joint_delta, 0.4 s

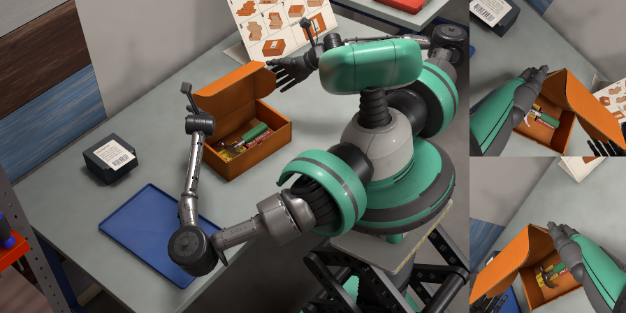R joints 63 78 -51 134 65 -49 137, 500 -137 999, 33 88 -33, 65 -47 -59, 29, tips 55 104 74, 26 143 97, 4 153 102, -19 143 99, -40 123 85. L joints 66 56 -51 119 72 -56 118, 530 48 999, 7 -94 -33, -76 -27 60, 30, tips 56 -104 74, 26 -143 96, 5 -153 102, -19 -144 99, -40 -123 85. Torso joints 201. Base. Camera -451 953 2140, 51 -50 -70, -74 -67 -6

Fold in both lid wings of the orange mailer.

R496502500514490500516499t501500500i500500500m500501499r502499501l500500500 L498500499513495499509501t500500500i501500501r502501501l500500500 B500500500
